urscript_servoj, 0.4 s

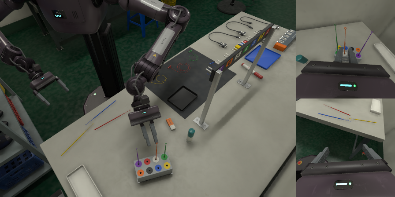R joints 17 63 -53 125 -25 -14 -145, 398 -54 53, 38 70 -61, 92 -34 19, 110. L joints 29 73 -44 102 -16 -50 -82, 619 459 143, 77 39 -50, 45 -89 0, 17. Torso joints 717. Camera 900 518 772, -60 -13 -79, -15 99 -5
servoj([0.2894, 1.0923, -0.9189, 2.1809, -0.4428, -0.2463, -2.5221]) # right
rq_move(0) # right
servoj([0.5034, 1.2682, -0.7595, 1.7822, -0.2739, -0.8660, -1.4355]) # left
rq_move(215) # left
set_torso([0.717])

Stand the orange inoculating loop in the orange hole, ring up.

servoj([0.5547, 1.1735, -0.7925, 1.6300, -0.2155, -0.8085, -1.5427]) # left
